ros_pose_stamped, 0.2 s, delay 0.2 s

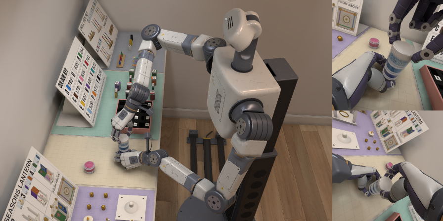R 488 -125 931, 0 0 -100, 87 49 0, 42, tips 15 19 124, 24 75 125, 6 76 125, -10 40 63, -21 40 57. L 489 -122 824, 15 -78 -60, -98 -19 0, 43, tips 15 -17 124, 23 -75 125, 6 -75 125, -10 -43 56, -22 -42 51. Base. Camera 574 1041 2192, -17 -71 -69, -98 20 3
right_pose: {position: {x: 0.4878, y: -0.1246, z: 0.9306}, orientation: {x: 0.503, y: 0.864, z: 0.000, w: 0.001}}
right_gripper: {position: 0.0418}
right_thumb: {thumb_x: 0.0151, thumb_y: 0.0187, thumb_z: 0.1241}
right_index: {index_x: 0.0237, index_y: 0.0753, index_z: 0.1252}
right_middle: {middle_x: 0.0061, middle_y: 0.0757, middle_z: 0.1249}
right_ring: {ring_x: -0.0098, ring_y: 0.0403, ring_z: 0.0628}
right_little: {little_x: -0.0210, little_y: 0.0396, little_z: 0.0568}
left_pose: {position: {x: 0.4890, y: -0.1223, z: 0.8238}, orientation: {x: 0.691, y: -0.568, z: 0.345, w: 0.283}}
left_gripper: {position: 0.0432}
left_thumb: {thumb_x: 0.0146, thumb_y: -0.0165, thumb_z: 0.1242}
left_index: {index_x: 0.0230, index_y: -0.0745, index_z: 0.1251}
left_middle: {middle_x: 0.0057, middle_y: -0.0749, middle_z: 0.1253}
left_ring: {ring_x: -0.0100, ring_y: -0.0429, ring_z: 0.0559}
left_little: {little_x: -0.0219, little_y: -0.0417, little_z: 0.0510}
base: {forward: 0.0000, left: 0.0000, turn_left: 0.000}

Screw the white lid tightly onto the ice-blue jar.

right_pose: {position: {x: 0.4888, y: -0.1248, z: 0.9282}, orientation: {x: 0.558, y: 0.830, z: 0.000, w: 0.001}}
right_gripper: {position: 0.0270}
right_thumb: {thumb_x: 0.0181, thumb_y: 0.0518, thumb_z: 0.1140}
right_index: {index_x: 0.0217, index_y: 0.0566, index_z: 0.1211}
right_middle: {middle_x: 0.0060, middle_y: 0.0579, middle_z: 0.1199}
right_ring: {ring_x: -0.0097, ring_y: 0.0403, ring_z: 0.0589}
right_little: {little_x: -0.0207, little_y: 0.0398, little_z: 0.0539}
left_pose: {position: {x: 0.4890, y: -0.1223, z: 0.8239}, orientation: {x: 0.692, y: -0.568, z: 0.344, w: 0.284}}
left_gripper: {position: 0.0284}
left_thumb: {thumb_x: 0.0176, thumb_y: -0.0505, thumb_z: 0.1142}
left_index: {index_x: 0.0214, index_y: -0.0557, index_z: 0.1202}
left_middle: {middle_x: 0.0055, middle_y: -0.0594, middle_z: 0.1205}
left_ring: {ring_x: -0.0102, ring_y: -0.0432, ring_z: 0.0557}
left_little: {little_x: -0.0215, little_y: -0.0417, little_z: 0.0510}
base: {forward: 0.0000, left: 0.0001, turn_left: 0.000}
